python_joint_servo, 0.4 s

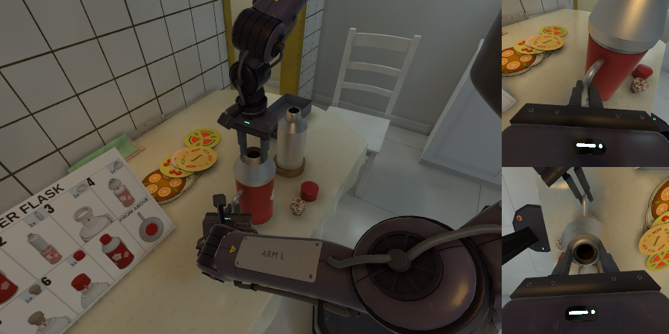R joints 101 11 -128 81 -56 15 -90, 527 -72 261, 0 0 -100, 94 -34 0, 51. L joints 49 18 -84 37 -30 41 -154, 570 17 127, 13 -87 -47, -99 -14 0, 11. Torso joints 909. Base. Camera 415 413 689, 17 -70 -70, -98 -20 -4
right.servo_j([1.755, 0.195, -2.227, 1.407, -0.983, 0.266, -1.563])
right.gripper.move(0.051)
left.servo_j([0.861, 0.313, -1.459, 0.652, -0.528, 0.718, -2.696])
left.gripper.move(0.011)
torso.move(0.909)
base.move(0.000, 0.000, 0.000)

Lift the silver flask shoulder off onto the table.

right.servo_j([1.797, 0.172, -2.286, 1.425, -0.929, 0.306, -2.373])
right.gripper.move(0.041)
left.servo_j([0.858, 0.316, -1.455, 0.656, -0.525, 0.716, -2.697])
left.gripper.move(0.000)
